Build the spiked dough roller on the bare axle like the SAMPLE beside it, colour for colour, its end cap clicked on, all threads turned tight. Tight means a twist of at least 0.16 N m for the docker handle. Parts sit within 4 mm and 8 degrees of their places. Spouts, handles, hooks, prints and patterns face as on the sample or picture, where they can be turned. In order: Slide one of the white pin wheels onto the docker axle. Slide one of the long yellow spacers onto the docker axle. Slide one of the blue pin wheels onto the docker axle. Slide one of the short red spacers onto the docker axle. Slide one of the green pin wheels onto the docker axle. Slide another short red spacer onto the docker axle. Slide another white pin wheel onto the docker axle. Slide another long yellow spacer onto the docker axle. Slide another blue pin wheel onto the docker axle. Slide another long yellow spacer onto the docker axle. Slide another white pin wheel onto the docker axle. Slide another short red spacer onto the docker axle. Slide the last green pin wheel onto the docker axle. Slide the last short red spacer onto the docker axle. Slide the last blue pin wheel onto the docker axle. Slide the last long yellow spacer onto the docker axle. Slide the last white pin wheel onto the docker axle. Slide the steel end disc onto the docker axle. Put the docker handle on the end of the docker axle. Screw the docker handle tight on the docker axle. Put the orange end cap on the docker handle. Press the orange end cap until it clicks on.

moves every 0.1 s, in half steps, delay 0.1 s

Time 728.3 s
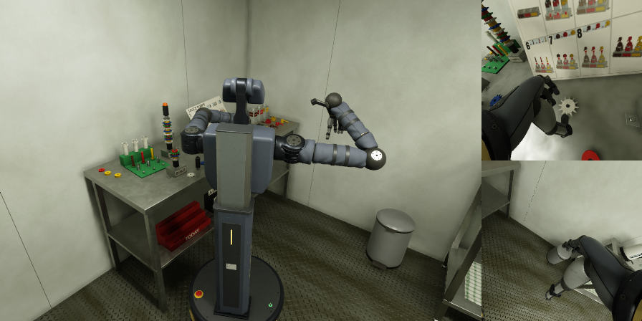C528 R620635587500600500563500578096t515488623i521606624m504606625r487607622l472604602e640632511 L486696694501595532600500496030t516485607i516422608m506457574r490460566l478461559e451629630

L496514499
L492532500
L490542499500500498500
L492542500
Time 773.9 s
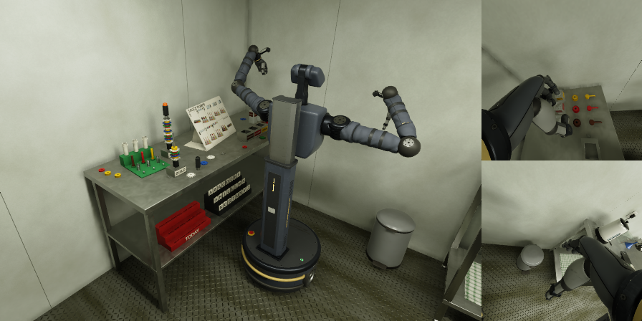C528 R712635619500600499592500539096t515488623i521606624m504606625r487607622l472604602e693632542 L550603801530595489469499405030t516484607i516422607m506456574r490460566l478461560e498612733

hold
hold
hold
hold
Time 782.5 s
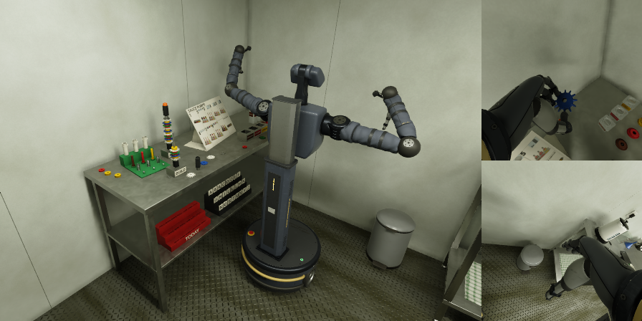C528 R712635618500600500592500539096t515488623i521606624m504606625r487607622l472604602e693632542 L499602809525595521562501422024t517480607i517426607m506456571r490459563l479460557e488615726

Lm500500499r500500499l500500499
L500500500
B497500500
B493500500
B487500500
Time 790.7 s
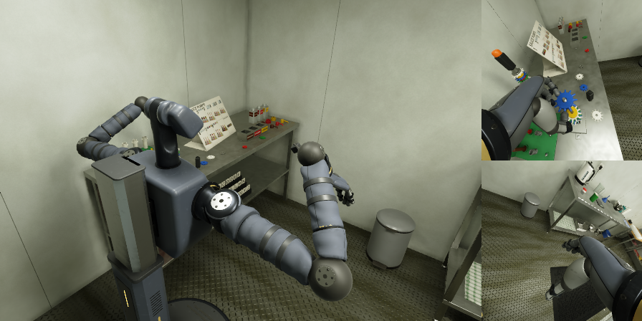C528 R573635437500600500593500537096t515488623i521606624m504606625r487607622l472604602e553632361 L411645603532594492475501403024t517480607i516426607m507456570r490459562l478460556e336635534

L500504500500502500500
hold
hold
L500526500
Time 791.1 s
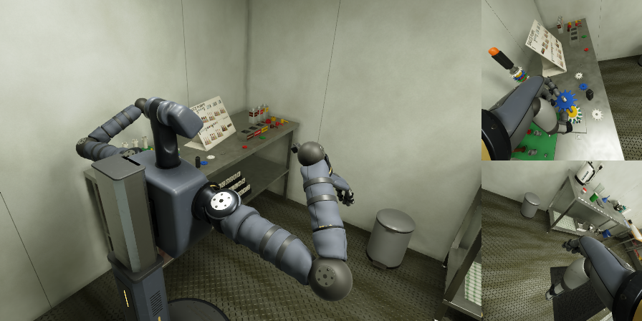C528 R573635437500600500593500537096t515488623i521606624m504606625r487607622l472604602e553632361 L411646603532594492474500403024t517480607i516426607m507456570r490459562l478460556e336636533

L500556500
L498572500e489522479
L498574500
L500558502
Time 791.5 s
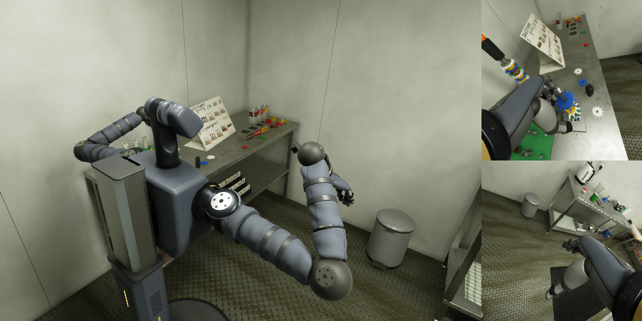C528 R573635437500600500593500537096t515488623i521606624m504606625r487607622l472604602e553632361 L410659603532594492474500403024t517480607i516426607m507456570r490459562l478460556e334638530

L500538500
L500518500
hold
hold
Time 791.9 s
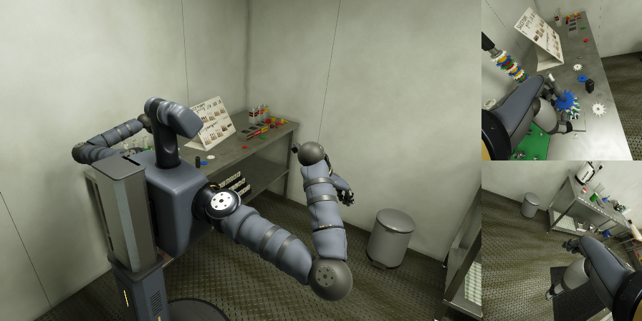C528 R573635437500600500593500537096t515488623i521606624m504606625r487607622l472604602e553632361 L410666603532594492474500403024t517480607i516426607m507456570r490459562l478460556e333640528

hold
Lt499498499i500502499
Lt500499500i500501500
Lt500502500i500498500
Lt499503500i500497500
hold
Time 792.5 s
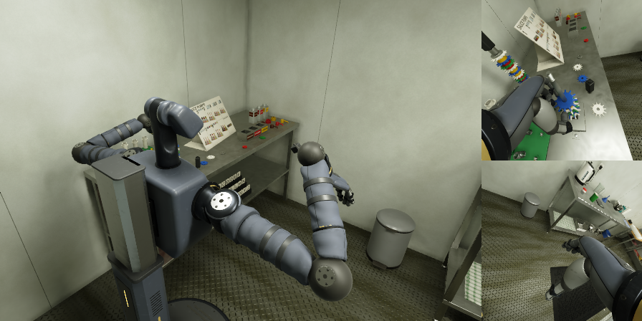C528 R573635437500600500593500537096t515488623i521606624m504606625r487607622l472604602e553632361 L410666603532594492474500403024t517480607i516426607m507456570r490459562l478460556e333640528

Lt500501500
Lm500500502r500500502l500500501
Lm500500503l500500502
Lm500500503r500500502l501501502
Lt499500500m500500503r500500502l500500502
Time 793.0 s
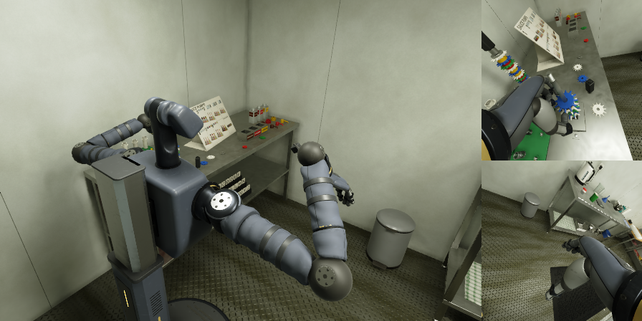C528 R573635437500600500593500537096t515488623i521606624m504606625r487607622l472604602e553632361 L410666603532594492474500403028t517483607i516423607m506457571r490459563l478460557e333640528

hold
L496492499t499502500i499498500r500500502l500500501
L489476501
L471468507500498500500
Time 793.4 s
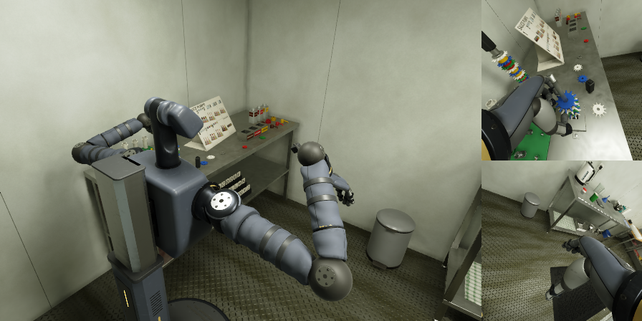C528 R573635437500600500593500537096t515488623i521606624m504606625r487607622l472604602e553632361 L410664603532594492474500403029t516483607i516422607m506457574r490459566l478461559e333640528

L443474514500496500500
L425480518500484500500
L421482519500464500500e491520477
L423486518499450498500
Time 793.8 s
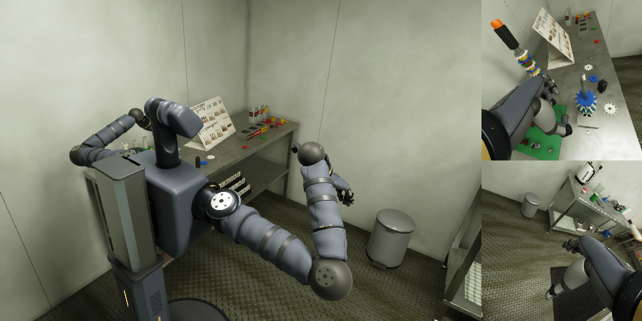C528 R573635437500600500593500537096t515488623i521606624m504606625r487607622l472604602e553632361 L397659607533594495484501401030t516484607i516421607m506457574r490459566l478461559e332641525

L424490514499446498500
L423494511500446500500
L423498509500446500500
L424502506500446498500
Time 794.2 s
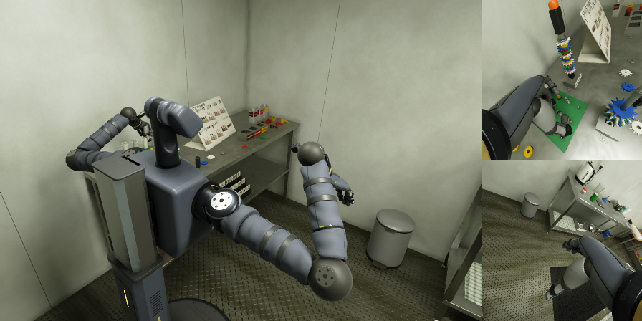C528 R573635437500600500593500537096t515488623i521606624m504606625r487607622l472604602e553631361 L380657610534594508524500403030t516484607i516421607m506457574r490459566l478461559e330644520

L425508504500448498500e494512482
L426512500500448500500e496514484
L427518496502446500500
L429522494502446500500
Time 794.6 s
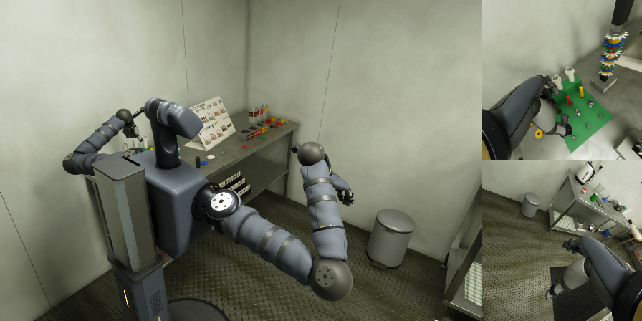C528 R573635437500600500593500537096t515488623i521606624m504606625r487607622l472604602e553632361 L363659611529593522561500421030t516484607i516421607m506457574r490459566l478461559e328646516

L430526491500448498500
L431530489500448498500
L434534485500446500500e498504491
L438538484502446500500e501508496
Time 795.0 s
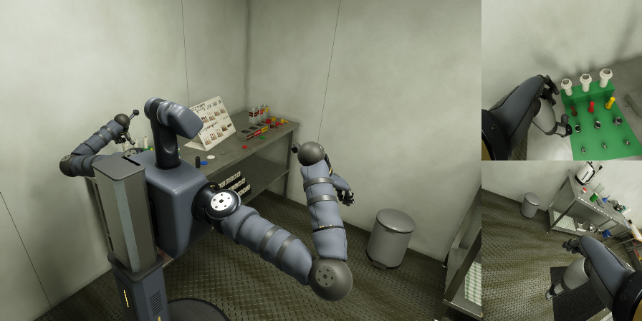C528 R573635437500600500593500537096t515488623i521606624m504606625r487607622l472604602e553632361 L346665610518593533588499452030t516484607i516421607m506457574r490459566l478461559e327647512

L440542483502446500500e500504498
L443546481502446500500e500502500
L445548480502448500500e501502502
L449550481500448500500e503498511
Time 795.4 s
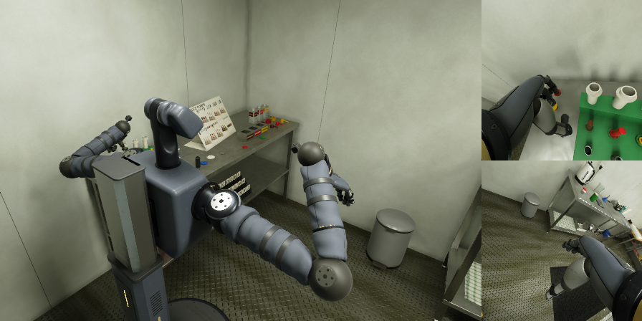C528 R573635437500600500593500537096t515488623i521606624m504606625r487607622l472604602e553632361 L333675606503592539600500492030t516484607i516421607m506457574r490459566l478461559e327648511

L454554480500446500500e505502514
L457558481502446500500
L461562482502448500500
L469556484500454500500
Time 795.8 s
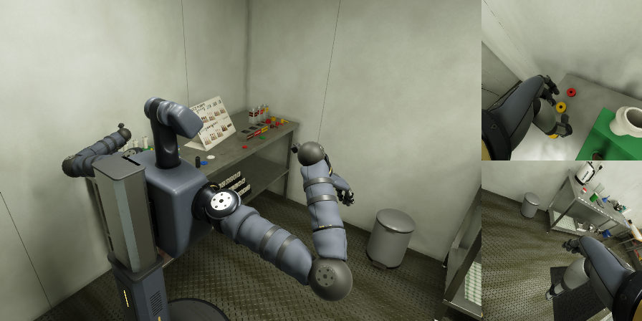C528 R573635437500600500593500537096t515488623i521606624m504606625r487607622l472604602e553632361 L322687601488592538595499532030t516484607i516421607m506457574r490459566l478461559e328648514

L480544489500464500500
L489528493500476502500
L497510497
hold
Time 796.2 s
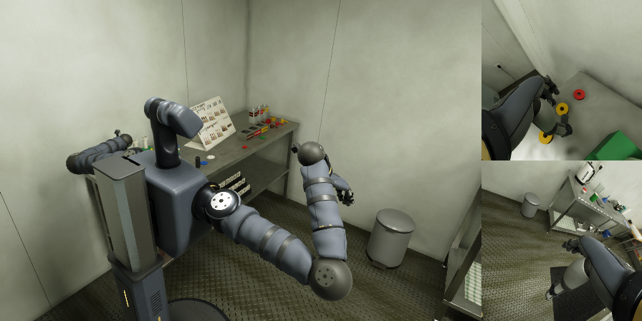C528 R573635437500600500593500537096t515488623i521606624m504606625r487607622l472604602e553632361 L317696599478591534584500554030t516484607i516421607m506457574r490459566l478461559e330648519

L500500500
hold
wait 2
L499516496502500499500t500498500i500501500
L496532491t500494499i501506499m500500499r500500499l501500499
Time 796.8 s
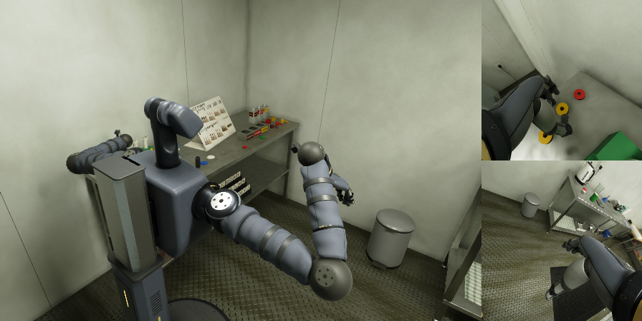C528 R573635437500600500593500537096t515488623i521606624m504606625r487607622l472604602e553632361 L317696599478591534584500554030t516484607i516421607m506457574r490459566l478461559e330648519

L496540491t500498499i500503500m499500500r500501500l501500500
L498542493t501494499i501506499m500500499r500500499
L499534496t501488497i501511497m500500497r500500497l500500498
L500522498t500499500i500502500m501500500r501500500l500500501e502508500
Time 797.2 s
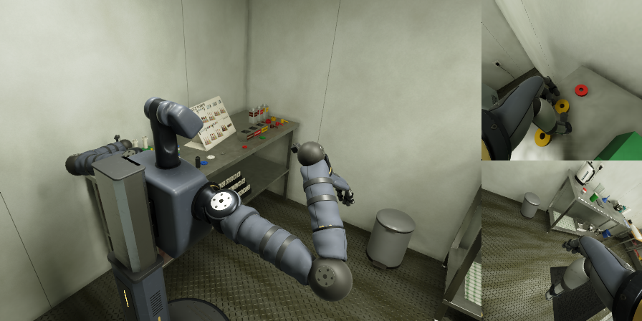C528 R573635437500600500593500537096t515488623i521606624m504606625r487607622l472604602e553632361 L317704597479591535584499554024t516480606i516426607m506457574r490460566l479461559e330649518

L500510500t500504501i499496502m500500501r500500501l500500501
Lt501508501i499493502
Lt500504501i499496501
Li500499500
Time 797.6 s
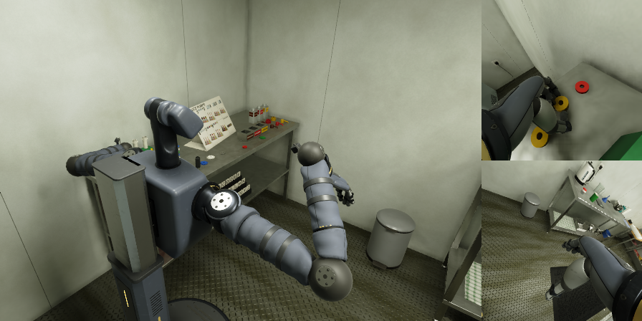C528 R573635437500600500593500537096t515488623i521606624m504606625r487607622l472604602e553632361 L317707597479591535584499554023t517480606i516426608m506457574r490460566l479461560e330650518

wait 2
Lt501492500i501508500
Lt500496499i500503499
Lt501490497i502509497m500500498r500500498l500500498
Lt502484494i503515493m500500497r500500497l501500497
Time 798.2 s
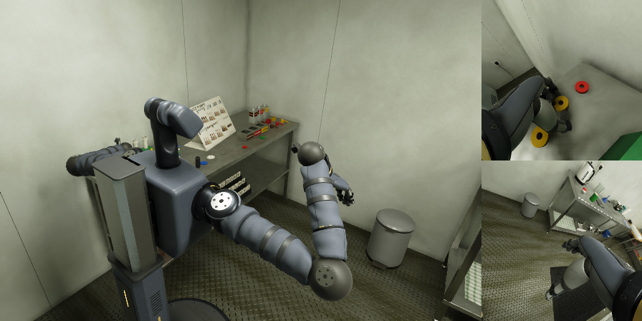C528 R573635437500600500593500537096t515488623i521606624m504606625r487607622l472604602e553632361 L317707597479591535584499554018t517476607i517430608m506457574r490460566l479461560e330650518

Lt500499501i500504501m500500501r500500501l501500500
Lt500497499i500506499m500500501r500500501l501500500
Lt500488495i502514494m500500498r500499498l500500499
Lt502479491i504519489r500500497l500500497
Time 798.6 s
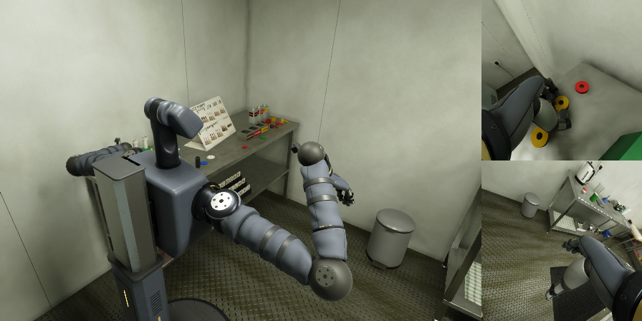C528 R573635437500600500593500537096t515488623i521606624m504606625r487607622l472604602e553632361 L317707597479591535584499554015t517475606i517433607m506457573r490460565l479461559e330650518

Lt502480491m500500497r500500497
Lt502478490i504521489m500500497r500500497l501499498
Lm500500497l501499498
Lt502479491i502520490m500500497r500500497l500499498
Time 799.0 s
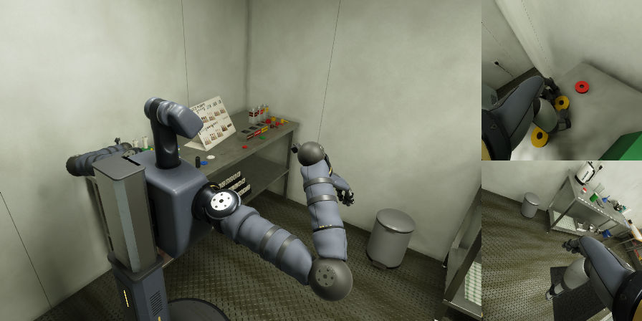C528 R573635437500600500593500537096t515488623i521606624m504606625r487607622l472604602e553632361 L317707597479591535584499554014t517474606i519433607m506456569r490460562l479461556e330650518

Lt502480491i504519490m500500497r500499497l500500498
L500488500500502500500t502482492i501518490m500500497l500500498
L502468500500508500500t503483493i495517491m500500497r500499498l500499498
L510444501500520500500t503484493i498516491m500499498r500499498
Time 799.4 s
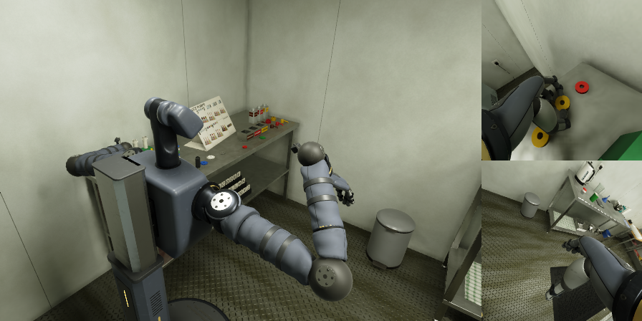C528 R573635437500600500593500537096t515488623i521606624m504606625r487607622l472604602e553632361 L317706597479591535585499553014t517474607i523434608m506456565r490459558l479460553e330649518

L527422499500538500500i501515492m500499498l500499499
L546414497502548500500t502485493m500499499r499499499l500499499
L562420499502552500500i501514493r499499499e491504463
L574430502500554500500t501486494e494506474
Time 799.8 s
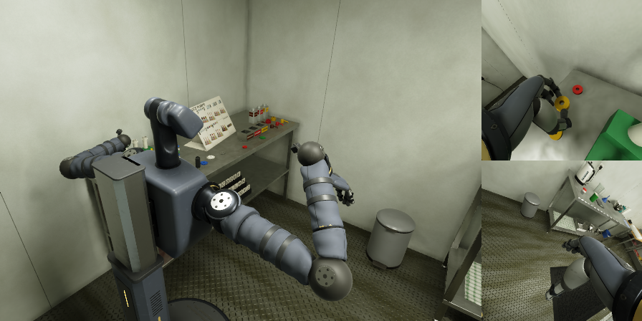C528 R573635437500600500593500537096t515488623i521606624m504606625r487607622l472604602e553632361 L323690597489591540595499530015t518474607i519433608m506455563r490458556l478458551e327649510

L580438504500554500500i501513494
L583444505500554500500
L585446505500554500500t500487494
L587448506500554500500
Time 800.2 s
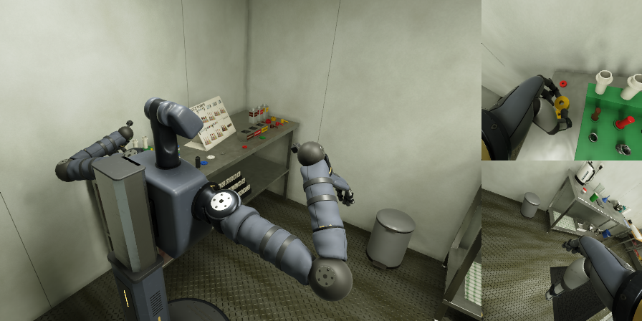C528 R573635437500600500593500537096t515488623i521606624m504606625r487607622l472604602e553632361 L341676598505591541599499489015t519474607i517433608m506455563r490457556l478458551e326649506

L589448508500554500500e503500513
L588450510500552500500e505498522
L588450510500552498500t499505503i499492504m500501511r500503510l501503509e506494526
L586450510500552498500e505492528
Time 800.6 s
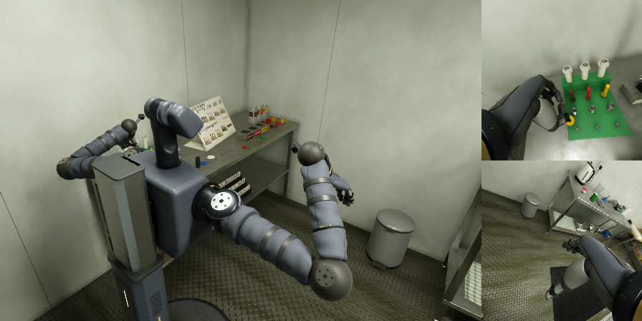C528 R573635437500600500593500537096t515488623i521606624m504606625r487607622l472604602e553632361 L361664599521591535586500450000t519462602i520445602m506455563r490457556l478458551e326647509

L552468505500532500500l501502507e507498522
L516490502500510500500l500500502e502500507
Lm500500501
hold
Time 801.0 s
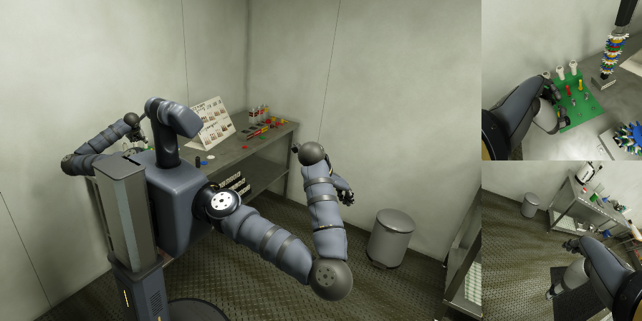C528 R573635437500600500593500537096t515488623i521606624m504606625r487607622l472604602e553631361 L374657600529591529571500430009t518470606i518435607m506456574r490460566l479461560e328646513

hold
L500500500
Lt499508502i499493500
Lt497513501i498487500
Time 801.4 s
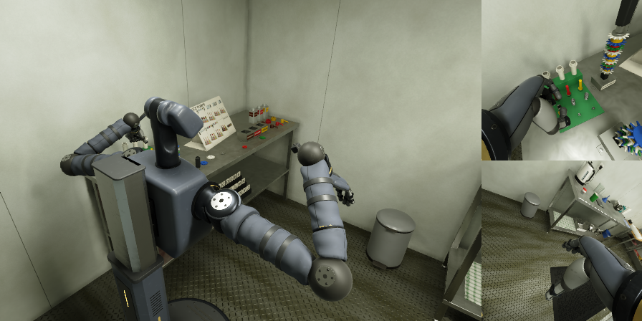C528 R573635437500600500593500537096t515488623i521606624m504606625r487607622l472604602e553632361 L373657600529591529572500430010t518471606i518435608m506456574r490460566l478461560e328646513

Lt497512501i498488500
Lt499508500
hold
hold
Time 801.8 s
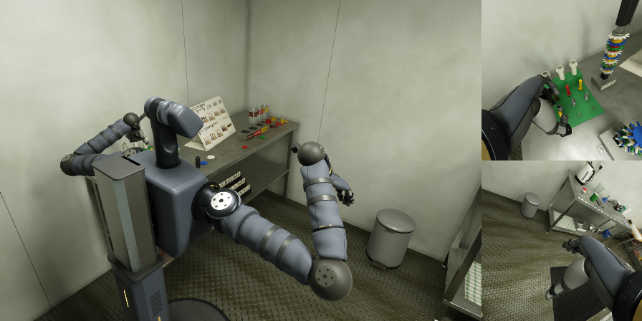C528 R573635437500600500593500537096t515488623i521606624m504606625r487607622l472604602e553632361 L373657600529591529572500430030t515484608i516422608m506456574r490460566l478461560e328646513

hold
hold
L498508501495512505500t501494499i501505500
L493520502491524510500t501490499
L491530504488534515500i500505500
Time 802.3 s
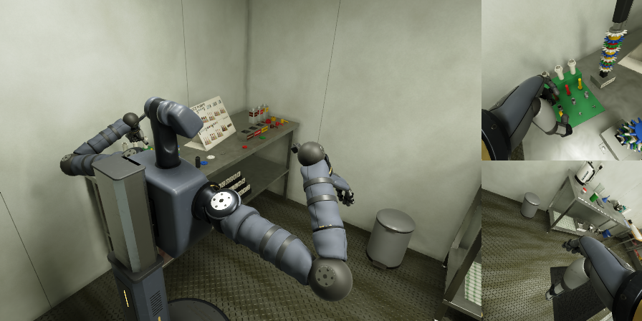C528 R573635437500600500593500537096t515488623i521606624m504606625r487607622l472604602e553632361 L373659600528593525567500426027t516482607i516424608m506456574r490460566l478461560e327646513

L488534505486540521500t500497499i500505500
L489538503486544523500i500505500
L491538504488544524500t500501500e497496495
L491538504492544525500e500502498
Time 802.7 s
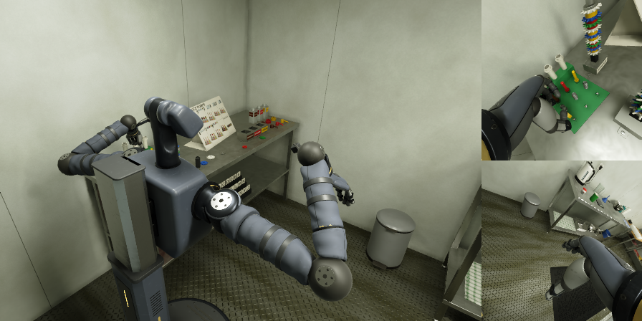C528 R573635437500600500593500537096t515488623i521606624m504606625r487607622l472604602e553632361 L370667601518598508541500409018t516477606i517430608m506456574r490460566l478461560e327645511

L491538502494544525500i500502499
L489538501495544528500t501495499i501506498m500500498r500499498l500500498
L489540501497544528500t500499500i500502500m499500500r500499500l501500500
L490540499499544527500t501499500i500498501m500500501r500500501
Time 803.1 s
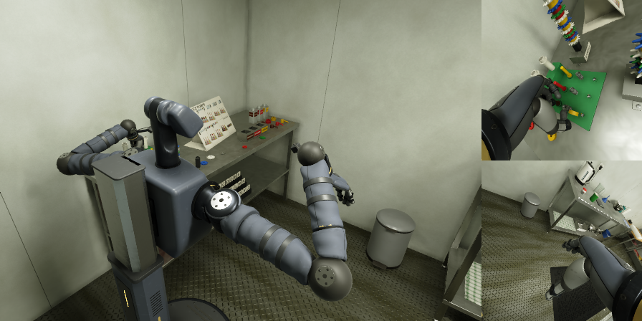C528 R573635437500600500593500537096t515488623i521606624m504606625r487607622l472604602e553631361 L367676601499600500508500400014t517475606i518435606m506456573r490460565l478461559e326644510

L490538499501544527500t500501500
L490538498504544526500e496500484
L490540498506544524500e495508478
L490540498510544525500
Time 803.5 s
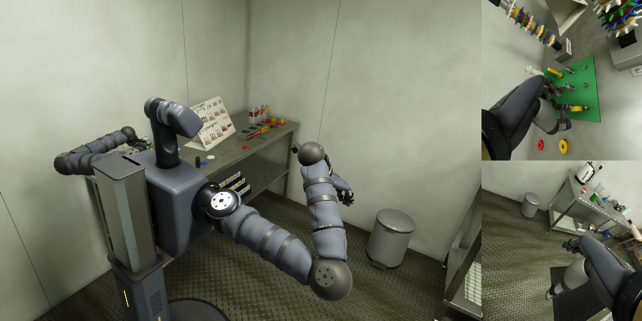C528 R573635437500600500593500537096t515488623i521606624m504606625r487607622l472604602e553632361 L364684601479598505474500403016t517475606i517431608m506456575r490460566l479461560e325642508

L490538498511542523500
L490532498510534519500
L492522498507524514500
L497512497504514507500
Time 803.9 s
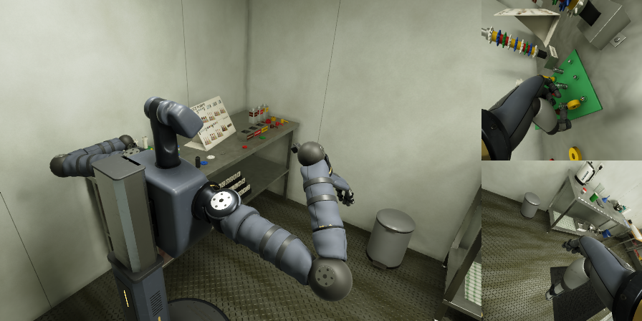C528 R573635437500600500593500537096t515488623i521606624m504606625r487607622l472604602e553631361 L362692601467592520448500415016t517475606i517431608m506456575r490460566l479461560e324642503

hold
hold
hold
hold
L499512504
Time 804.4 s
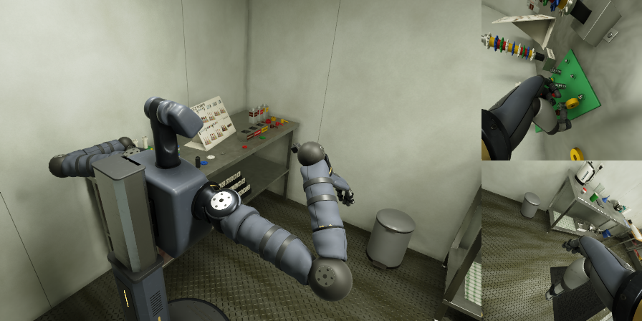C528 R573635437500600500593500537096t515488623i521606624m504606625r487607622l472604602e553631361 L362693601466591523444500417016t517475606i517431608m506456575r490460566l479461560e324642502

L499524506
L499528506500498498500e502506507
L497528503e503510505
L498522501e501506502
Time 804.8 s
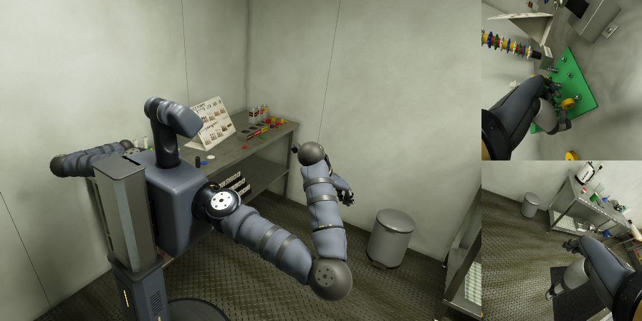C528 R573635437500600500593500537096t515488623i521606624m504606625r487607622l472604602e553632361 L361698602466591522445500416016t517475606i517431608m506456575r490460566l479461560e324642503

L498516501e501504502
hold
L500502500
hold
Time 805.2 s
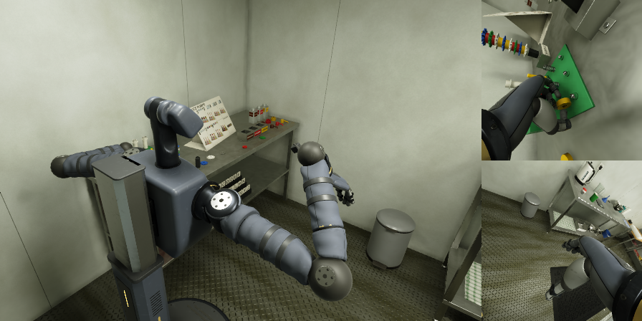C528 R573635437500600500593500537096t515488623i521606624m504606625r487607622l472604602e553631361 L361701602466591522445500416016t517475606i517431608m506456575r490460566l479461560e324643503

hold
Lt500496500i500504500
Li500505500
Lt500496500i500505500
Lt500497500i500505500
Li500505500
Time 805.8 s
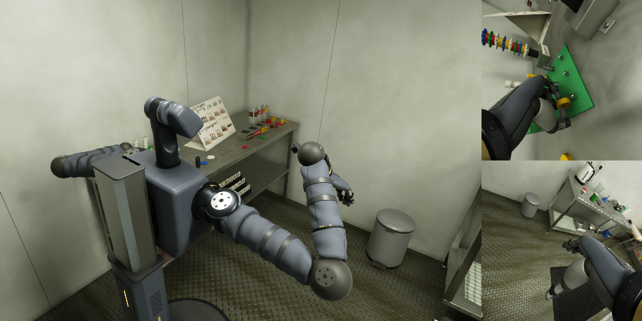C528 R573635437500600500593500537096t515488623i521606624m504606625r487607622l472604602e553631361 L361701602466591522445500416010t517471606i518436608m506456575r490460566l479461560e324643503

Lt500498500i500505500
Lt501498500i501505500
Lt501497500i501505500
Lt500497500i501505500
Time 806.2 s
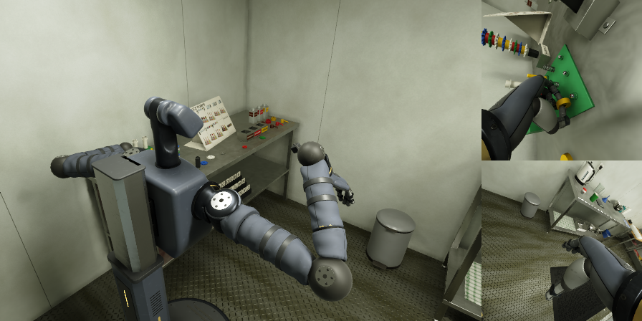C528 R573635437500600500593500537096t515488623i521606624m504606625r487607622l472604602e553631361 L361701602466591522445500416005t517468606i518441608m506457575r490460566l479461560e324643503

Lt499500500i500501499
Lt500497498i500504497m500500499r500500499l500500499
Lt501493496i501508495m500500497r500500497l500500497
Lt501490495i502510494
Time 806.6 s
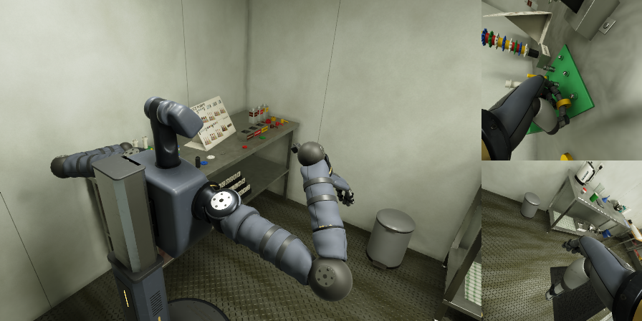C528 R573635437500600500593500537096t515488623i521606624m504606625r487607622l472604602e553631361 L361701602466591522445500416003t517468606i519443608m506456574r490460566l479461560e324643503

Lt501491496m500500497r500500497
Lt501490496i502511494m500500497r500500497l501499497
Lm500500497
Lm500500497r500500497
